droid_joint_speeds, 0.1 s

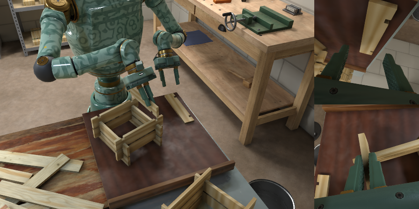R joints 71 41 -70 113 68 -103 -76, 567 -181 202, 65 -4 -76, -11 -99 -4, 9. L joints 26 28 -50 130 42 -100 72, 424 70 104, 59 -29 -76, 37 93 -6, 57. Torso joints 341. Base. Camera 1219 -737 856, -59 53 -61, 67 74 0

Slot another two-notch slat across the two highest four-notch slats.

[-0.12, -0.03, -0.07, -0.13, -0.26, 0.26, -0.23, 1.00, -0.14, 0.06, -0.12, -0.14, -0.42, 0.32, -0.02, 0.48, 0.000, 0.000, 0.000, 0.00]
